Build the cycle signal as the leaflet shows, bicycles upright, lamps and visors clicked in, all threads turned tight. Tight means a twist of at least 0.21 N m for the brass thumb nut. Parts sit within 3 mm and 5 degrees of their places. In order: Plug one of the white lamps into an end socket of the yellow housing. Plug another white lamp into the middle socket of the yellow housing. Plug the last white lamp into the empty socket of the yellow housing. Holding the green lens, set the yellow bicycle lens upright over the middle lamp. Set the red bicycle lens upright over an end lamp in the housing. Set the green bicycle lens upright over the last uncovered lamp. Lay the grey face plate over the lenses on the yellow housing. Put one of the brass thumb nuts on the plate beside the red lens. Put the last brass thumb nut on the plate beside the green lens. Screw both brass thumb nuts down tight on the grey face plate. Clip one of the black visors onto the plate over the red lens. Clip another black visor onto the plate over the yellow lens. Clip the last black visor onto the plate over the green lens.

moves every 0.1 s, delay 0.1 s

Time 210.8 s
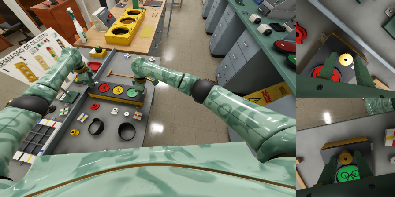C558 R492631337501600500504500400038e553574299 L406630353499600501452499588038e403574280

R500500499500441500500 L500500499501440500500
R500499499500441500500 L500500499500439500500
R501499499501441500500 L500500500500439499500e500498501
R500499500501442500500 L500499500501440499500
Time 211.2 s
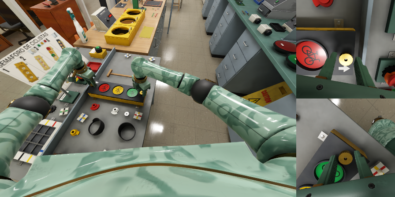C558 R492631337501600500579499438038e553575299 L406630353499600501402499519038e403574280

R500500500501442500500 L500499499501440499500
R500500500500441500500 L500499499501440499500
R501500499500441500500 L500499500500439499500
R500499500501441500500 L500500500500439499500
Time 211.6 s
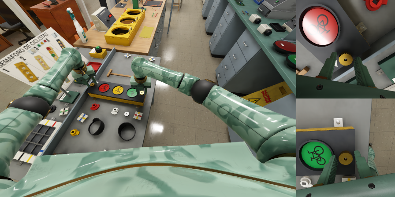C558 R492631337501600500598499519038e553575299 L406630353499600501423500436038e403575280

R500500500501442500500 L501500499500440500500
R500500499501442500500 L501500499501440500500
R500500499500441499500 L500499500501439499500
R500499500500443499500 L500499500501441499500
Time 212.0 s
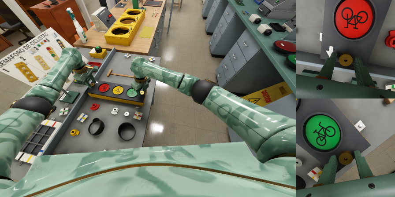C558 R492631337501600500550499587038e553575299 L406630353499600501501501400038e404576280

R500499500500451500500 L500499499500449499500
R500499499500464501462 L500500499500463500462
R500500499500492500500 L500499500500492500500
R500500500500521500500 L501499500500520500500
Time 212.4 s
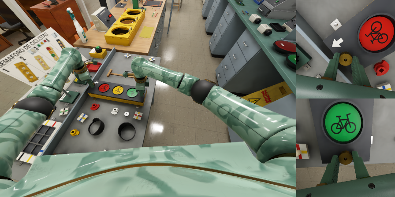C558 R492631337501600500505500600027e553575299 L406630353499600500548501412026e405576280

R500500500500542500500 L501499500500541500500
R500500500500552500500 L501499500500553501500
R500500500500556500500 L501499500500557501500
R500500499500558501500 L500499500500558501500
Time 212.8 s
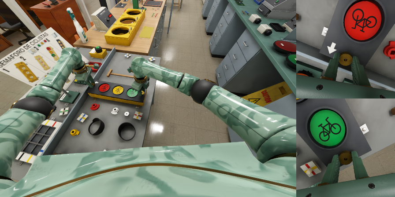C558 R492631337501600500568499574026e553575299 L406630353499600501481501402026e404576280

R500500499500558501500 L500499500499557500500
R500500499500557500500 L500499500499557501500
R500500499499557500500 L501500500499558501500
R500500499499558501500 L501500500500558501500
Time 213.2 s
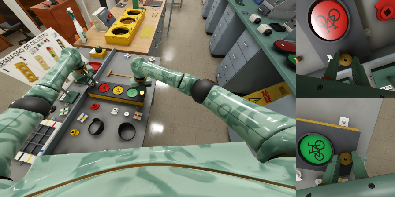C558 R492631337501600501600499499026e553574299 L406630353499600501414500449026e403575280

R500500499500558501500 L501500500500558501500
R500500499500558501500 L501500500500558501500
R500500499500558501500 L501500500500558501500
R500500499500557501500e499503498 L501500500500557502500
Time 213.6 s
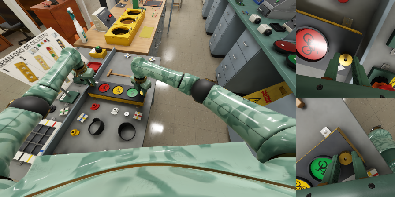C558 R493631337501600500566499425026e554574300 L406630353500600501405500530026e403574280

R500500499500557501500 L501500500500557502500
R500500500500558501500 L501500500500558501500
R500500500500558501500 L501500500500558501500
R500500500500558501500 L501500500500558501500
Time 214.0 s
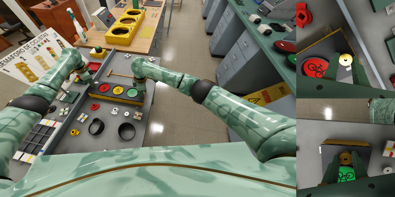C558 R493631337501600500488501401026e553575299 L406630353499600501459499591026e402574280

R500500500500557501500 L501500500500557501500
R500500500500558501500 L501500500500558501500
R500500500499558501500 L501500500499558500500
R500500500499558501500 L501500500499558500500
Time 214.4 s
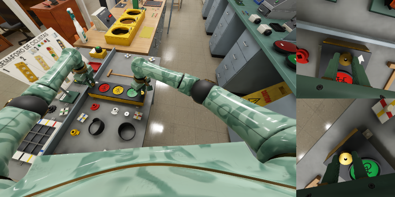C558 R493631337501600500418501443026e553575299 L406630353499600501540499591026e402573280

R500500500500557501500 L501500500499557501500
R500500500500557501500 L501500500500558501500
R500500500500558501500 L501500500500558501500
R500500500500556501500 L501500500500556501500
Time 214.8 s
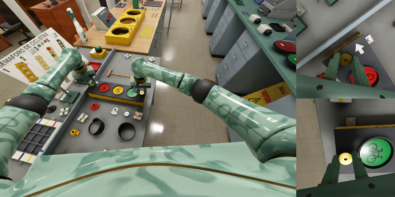C558 R493631337501600500403501523026e553574299 L406630353499600501595500531026e402573280

R500500500500548501500 L501500500500548501500
R500500500500537501500 L501500500500537501500
R500500500500522501500 L501500500500522501500
hold
